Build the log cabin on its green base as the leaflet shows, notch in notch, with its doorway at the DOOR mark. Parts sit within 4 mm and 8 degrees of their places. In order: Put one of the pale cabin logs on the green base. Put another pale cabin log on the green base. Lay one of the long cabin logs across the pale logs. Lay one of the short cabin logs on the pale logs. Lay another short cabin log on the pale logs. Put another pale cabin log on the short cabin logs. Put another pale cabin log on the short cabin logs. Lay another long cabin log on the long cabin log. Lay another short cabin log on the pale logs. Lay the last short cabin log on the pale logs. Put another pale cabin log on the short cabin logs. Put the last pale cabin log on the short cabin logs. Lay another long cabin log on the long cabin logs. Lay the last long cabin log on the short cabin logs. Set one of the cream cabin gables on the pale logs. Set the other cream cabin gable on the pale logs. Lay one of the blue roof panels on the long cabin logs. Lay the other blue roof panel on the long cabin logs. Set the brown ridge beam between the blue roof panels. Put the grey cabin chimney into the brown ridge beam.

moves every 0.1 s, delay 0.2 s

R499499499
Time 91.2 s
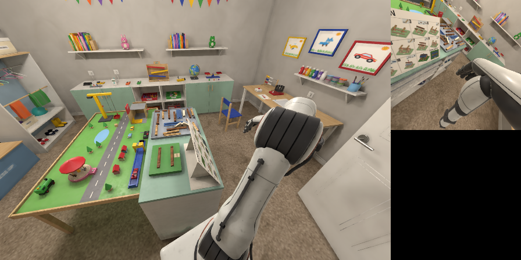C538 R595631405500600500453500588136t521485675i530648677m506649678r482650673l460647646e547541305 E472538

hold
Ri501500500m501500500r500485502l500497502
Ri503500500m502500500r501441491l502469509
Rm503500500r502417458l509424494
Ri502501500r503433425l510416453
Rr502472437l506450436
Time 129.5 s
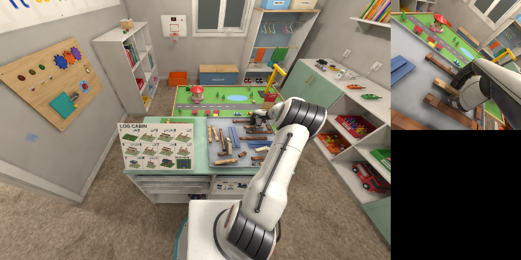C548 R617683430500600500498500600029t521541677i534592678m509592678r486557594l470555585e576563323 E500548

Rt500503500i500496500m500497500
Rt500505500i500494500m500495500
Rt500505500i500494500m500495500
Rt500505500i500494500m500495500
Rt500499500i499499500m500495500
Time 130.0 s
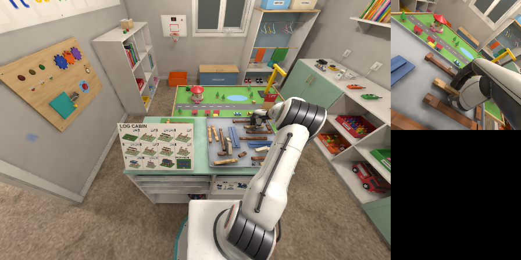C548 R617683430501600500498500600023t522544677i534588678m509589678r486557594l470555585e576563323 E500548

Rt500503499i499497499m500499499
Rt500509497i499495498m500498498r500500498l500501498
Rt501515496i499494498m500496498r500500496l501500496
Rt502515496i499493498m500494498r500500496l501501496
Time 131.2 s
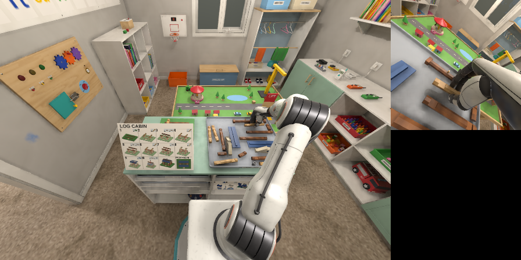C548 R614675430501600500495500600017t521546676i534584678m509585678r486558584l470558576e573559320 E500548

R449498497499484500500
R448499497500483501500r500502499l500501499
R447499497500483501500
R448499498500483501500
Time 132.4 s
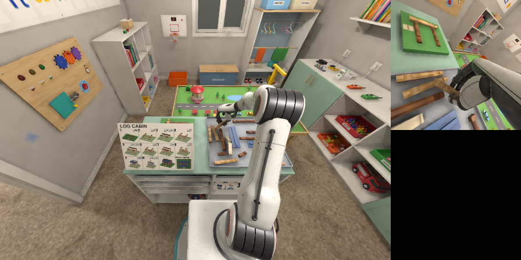C548 R552671428501600501432500574017t521546676i534584678m509585678r485561579l469560572e553553322 E500548

R448499497499484501500
R449499497500484501500
R449499497500484501500
R450499498500484501500
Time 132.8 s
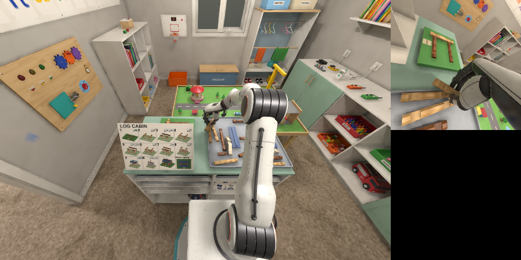C548 R527671428501600501414501551017t521546676i534584678m509585678r485561579l469560572e546555326 E500548

R450499498500484501500
R449498498500484501500
R449498497500484501500
R453500497500485501500
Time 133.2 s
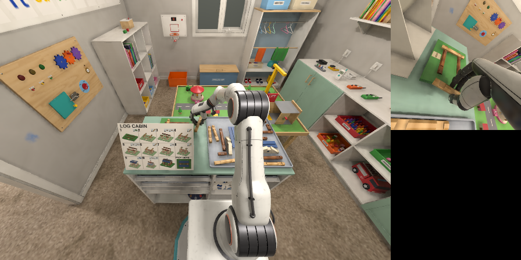C548 R507671427501600501405501531017t521546676i534584678m509585678r485561579l469560572e537559330 E500548

R465504498500489501500
R478509499500493501500
R491507500500497501500
hold
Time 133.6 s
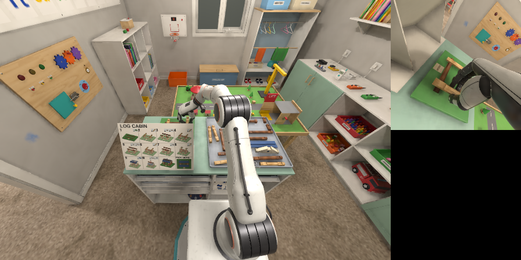C548 R484672427501600501400501506017t521546676i534584678m509585678r485561579l469560572e529566335 E500548

hold
R502498498500500501500
hold
hold
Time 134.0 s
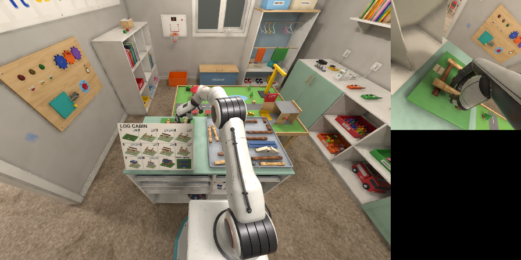C548 R481674427501600501400501504017t521546676i534584678m509585678r485561579l469560572e527568336 E500548

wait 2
R502499500
R503499499
R502499499
hold
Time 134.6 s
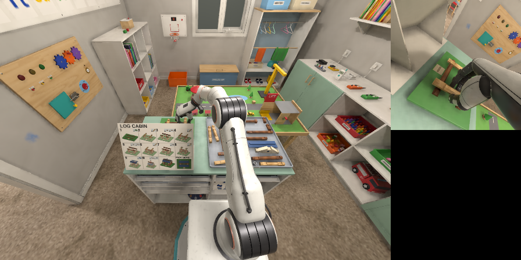C548 R481674427500600501400500503017t521546676i534584678m509585678r485561579l469560572e528569336 E500548

hold
hold
R501504499500501500500
R500509500500502500500
R500511500
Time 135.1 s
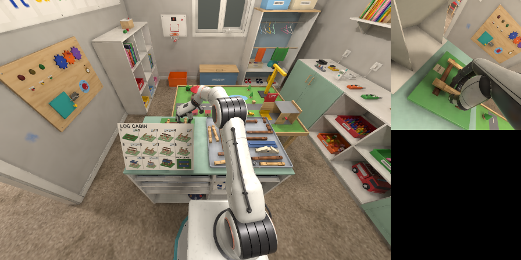C548 R482674427500600501400500503017t521546676i534584678m509585678r485561579l469560572e528568336 E500548

R500508499500501501500
R501503499
hold
R501500499
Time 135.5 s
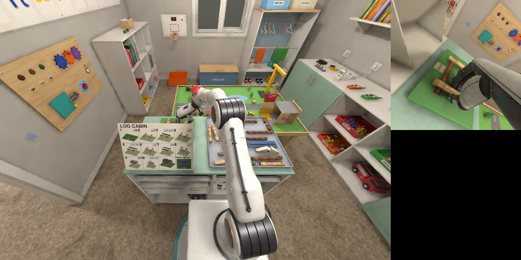C548 R482678427500600500400500505017t521546676i534584678m509585678r485561579l469560572e528570337 E500548

hold
Rt501510497i499494498m500496498
Rt500503499i500498499m500499499
Rt500499500i500501500m500501500
Rt500499500i500502500m500501500
Rt500498500i500502500m500502500
Rt500498500i500502500m500503500
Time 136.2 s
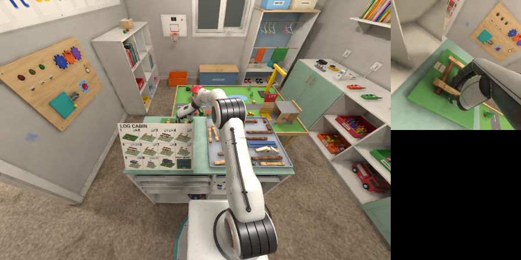C548 R481678427499600500400499506020t521545677i534586678m509586677r485561579l469560572e528570337 E500548

Rt500496500i500504500m500504500
Rt500498500i500505500r500499502l500499502
Rr500497509l501497507
Rr500498506l501498504
Rm500501500r501496506l501498506
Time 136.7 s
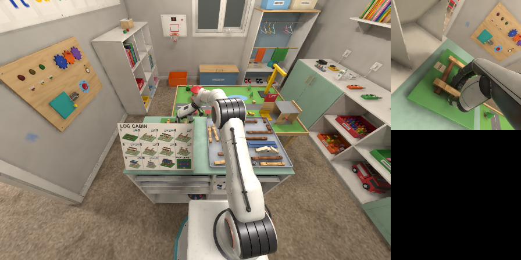C548 R482679427499600500400499506028t521541677i534590678m509591677r485561580l468559573e528570337 E500548

Rr501498505l500500504
Rr500498504l500501504
Rr500500503l501500502
R501497499r500501502l501500502
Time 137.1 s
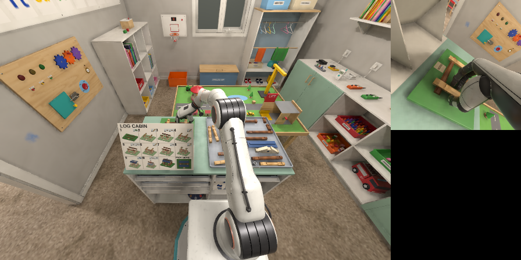C548 R482679427499600500400499506029t521541676i534592678m509592677r486556589l469556581e528570337 E500548

R501487499r500501502
R504477499500501500500r500501502l500499501
R517475498500505500500l500499501
R532481496500509500500
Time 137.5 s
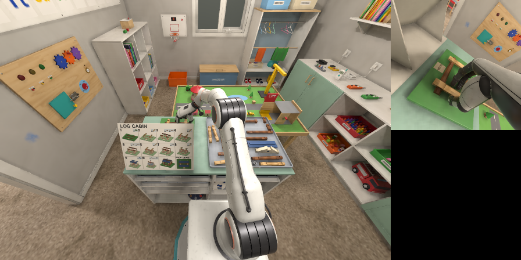C548 R482677427499600500400499506030t521541676i534592678m509592677r486557593l470557583e528569336 E500548

R544489496500513500500
R550496496500515500500
R553500496500516500500
R554501495500516500500
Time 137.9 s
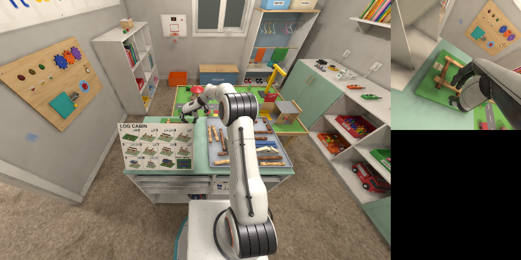C548 R494669426500600501402499519030t521541676i534592678m509592677r486557594l469556584e534560331 E500548

R552501495499516500500
R553501496499516499500
R553501496500515499500
R552501495500515499500
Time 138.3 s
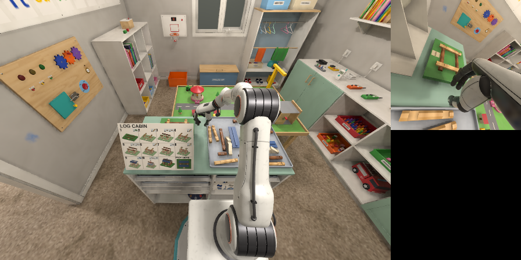C548 R517669424499600500410498543030t521541676i534592678m509592677r486557594l469556584e543554325 E500548

R553501496500516499500
R553501496500516499500
R552501496500516499500
R552501495500516498500
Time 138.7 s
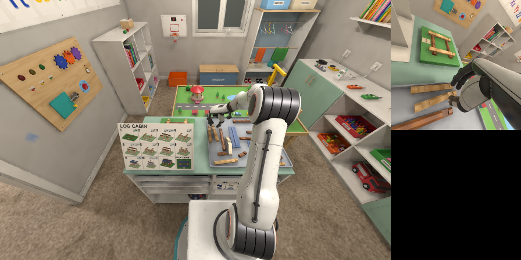C548 R540670422499600500423499563030t521541676i534592678m509592677r486557594l469556584e551550320 E500548

R553501495500516498500
R552501496500515499500
R552501496500516499500
R553501496500516499500
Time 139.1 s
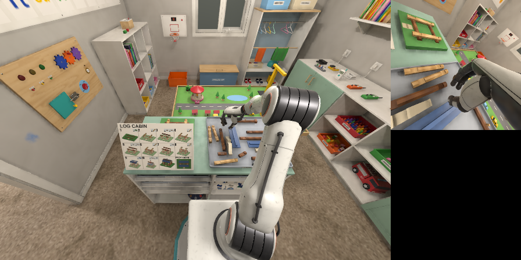C548 R564671420499600500441499581030t521541676i534592678m509592677r486557594l469556584e558549316 E500548

R552501496500516499500
R552501496500516498500
R552501496500516498500
R552501496500516499500
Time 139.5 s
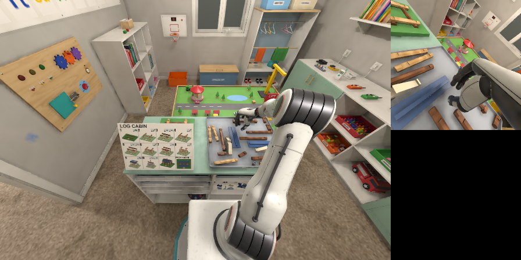C548 R587672419499600500463499593030t521541676i534592678m509592677r486557594l469556584e565550314 E500548

R551501496500515499500
R550500497500515498500
R540500497500513498500
R529500498501509498500
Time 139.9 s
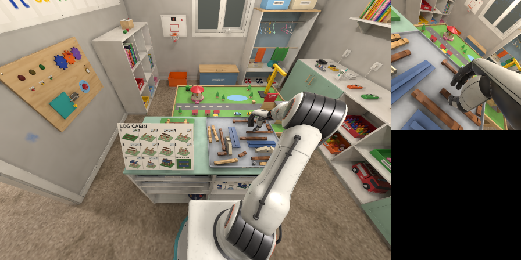C548 R608673417499600500484500599030t521541676i534592678m509592677r486557594l469556584e572552313 E500548

R515499499501505499500
hold
hold
hold
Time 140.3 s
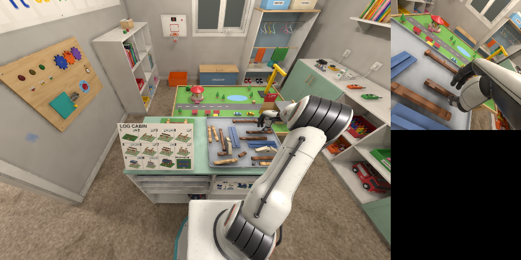C548 R624673416499600500501500600030t521541676i534592678m509592677r486557594l469556584e576554313 E500548

hold
hold
R498499499
hold
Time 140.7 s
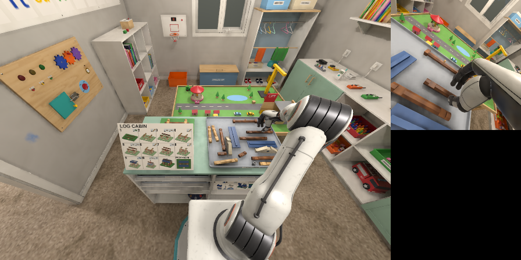C548 R624673416500600500501500600030t521541676i534592678m509592677r486557594l469556584e576554313 E500548

R498499499
hold
hold
hold
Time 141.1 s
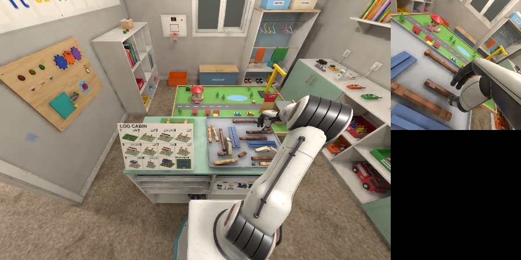C548 R624673416500600500501500600030t521541676i534592678m509592677r486557594l469556584e576554313 E500548

R500509500
R500519500
R499523499
R500519499500500499500
R499510499
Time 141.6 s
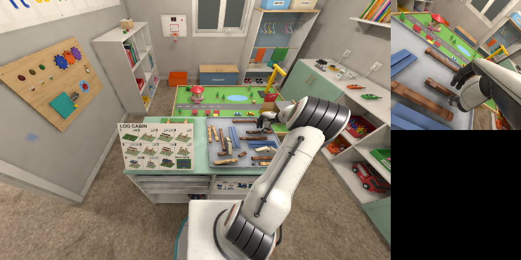C548 R624678416500600500501500600030t521541676i534592678m509592677r486557594l469556584e577556314 E500548

hold
hold
R500499499
hold
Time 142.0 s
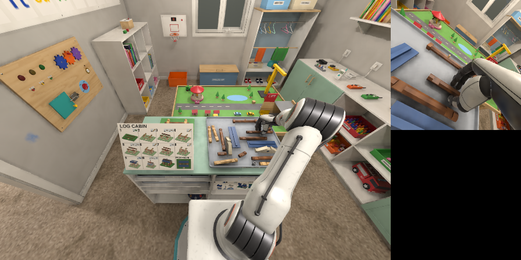C548 R624683416501600500501500600030t521541676i534592678m509592677r486557594l469556584e578558316 E500548

hold
R499499499t500505500i500494500m500496500
hold
Rt500504500i499494500m500496500
Rt500504500i499494500m500496500
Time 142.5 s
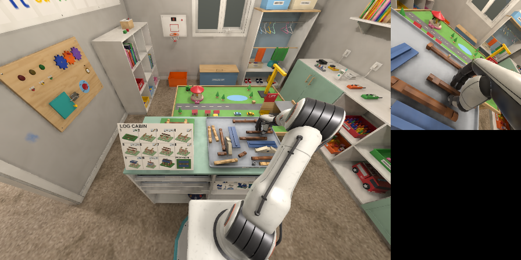C548 R624683416501600500501500600024t521544677i534589678m509590678r486557594l469556584e578558316 E500548

Rt500499500i500499499m500496500
Ri500500499m500495500
Rt501507498i499495498m500499499r500500499
Rt502514496i499492498m500498498r500500496l501500497
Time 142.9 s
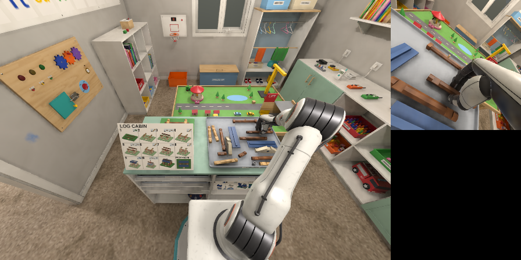C548 R624683416501600500501500600020t521544677i534585678m509585678r486557594l469556584e578558316 E500548

Rt502518495i499491498m500496497l501501496
Rr500500496
Rm499494498r500500496l501501496
Rt502515496r500500496
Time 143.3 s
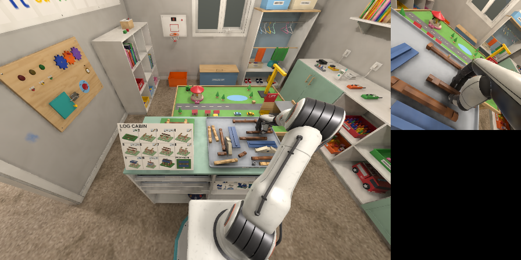C548 R624683416501600500501500600017t521546676i534584678m509586677r486557591l470556582e578558316 E500548

R499493499i498491497r499501496l500501497
R499482499r499501496l500501497
R492475500
R478475502r500501496l500501497
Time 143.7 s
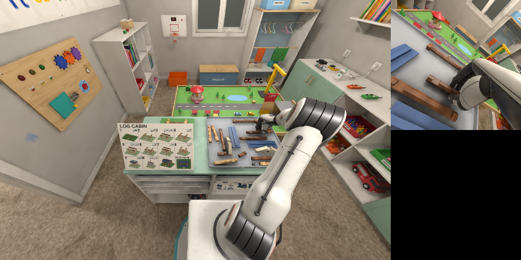C548 R624682416501600500501500600017t521547676i534584678m509586678r486557586l470558577e577557315 E500548

R463482504
R454490506
R449495506r500502498l500500499
R449497506
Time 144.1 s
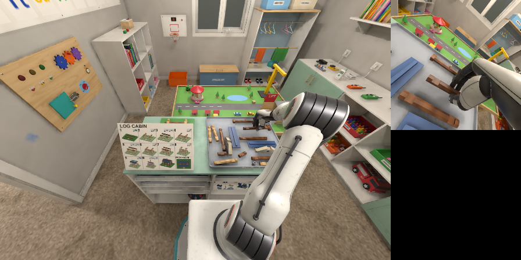C548 R612672418501600500501500600017t521547676i534584678m509586678r486558581l469559573e571551312 E500548

R448497506
R447498506r499502499
R449498506
R448497506500500501500
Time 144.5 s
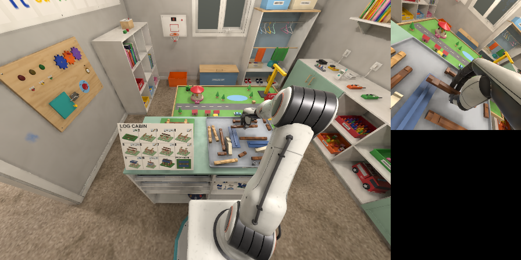C548 R590672421501600500502500600017t521547676i534584678m509586678r486560579l469559573e561546312 E500548

R448497506
R448497506
R449497506
R448497506
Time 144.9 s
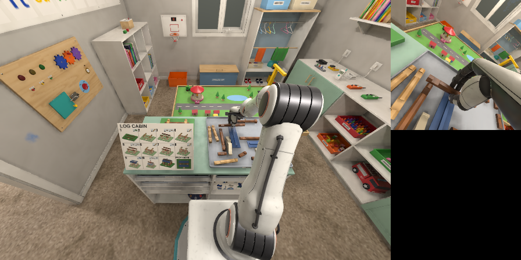C548 R567671424501600500502500600017t521547676i534584678m509586678r485561579l469559573e552544311 E500548

R447498506
R449497507
R448497507500501501500
R448497506
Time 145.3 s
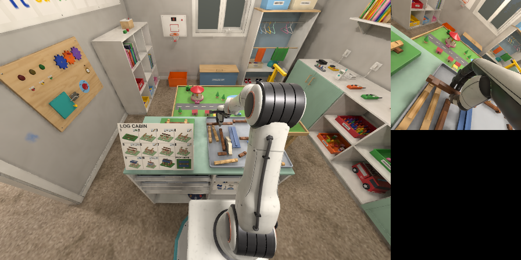C548 R544670428501600500501500600017t521547676i534584678m509586678r485561579l469559573e543543312 E500548

R447497506
R449497506
R449498506
R449498506
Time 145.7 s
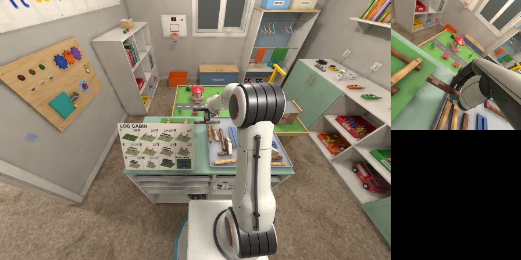C548 R521669431501600499502501600017t521547676i534584678m509586678r485561579l469559573e534544314 E500548

R449497506
R449497506501500500500
R449497506
R449497506501500501500
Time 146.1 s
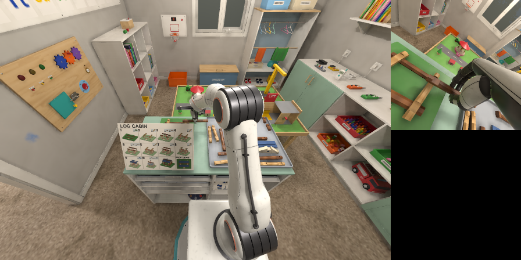C548 R498669434501600499502501600017t521547676i534584678m509586678r485561579l469559573e525548317 E500548

R450497507
R449497507
R457500505
R472506502
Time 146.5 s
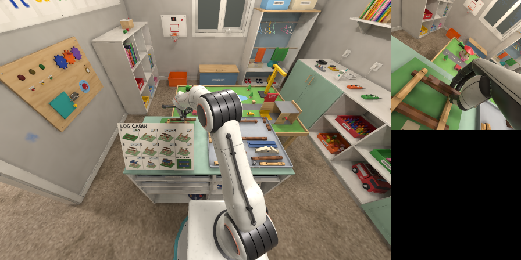C548 R475668438501600500503500600017t521547676i534584678m509586678r485561579l469559573e515553320 E500548

R486508501i498490497
R496504501
hold
hold
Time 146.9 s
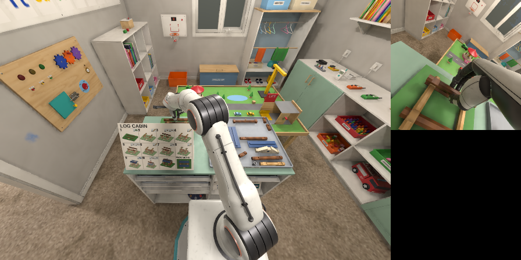C548 R464671439501600500503500600017t521547676i534584678m509586678r485561579l469559573e509559323 E500548

R501498499
R501498499500501500500
R501499499
R501501499501501500500
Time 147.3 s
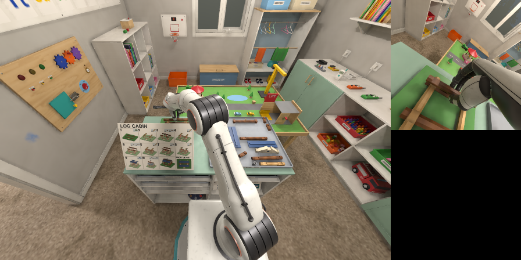C548 R464671440500600500503500600017t520546676i533584678m509585678r485561579l469559573e509559323 E500548

R502504499501503501500
R502506499
R502507499500502500500
R502506499
